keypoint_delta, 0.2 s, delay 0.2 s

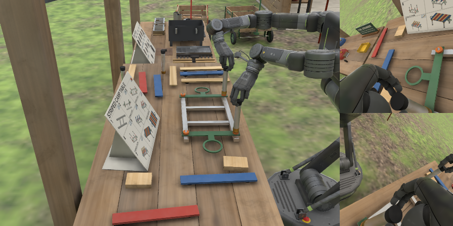R 292 714 1696, 1 100 0, 48 -1 -88, 33, tips 15 22 124, 24 71 125, 7 71 125, -10 40 65, -22 40 58. L 293 715 1315, -1 100 1, 70 0 71, 33, tips 15 -23 124, 24 -71 125, 6 -70 125, -10 -41 66, -22 -39 59. Base. Camera 1717, -1 51 86, 100 1 0

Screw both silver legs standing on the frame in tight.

R501499499494500492506500510t500500500i500500500m500500500r500500500l501499501 L501500500492500501512500496t500500500i500501500l500500500 B500500500
